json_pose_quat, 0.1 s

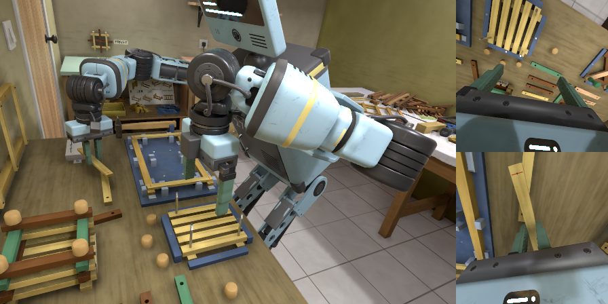R 613 -113 70, 0 0 -100, 97 23 1, 18. L 500 329 209, 0 0 -100, 0 100 0, 110. Base. Camera 728 687 505, -54 -71 -45, -82 56 11
{"right": {"position": [0.613, -0.113, 0.070], "rotation": [0.001, 0.622, 0.783, 0.002], "gripper": 0.018}, "left": {"position": [0.500, 0.329, 0.209], "rotation": [0.002, -0.001, 1.000, 0.000], "gripper": 0.110}, "base": [0.000, 0.000, 0.000]}

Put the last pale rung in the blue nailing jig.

{"right": {"position": [0.581, -0.112, 0.077], "rotation": [-0.001, 0.555, 0.832, -0.001], "gripper": 0.000}}
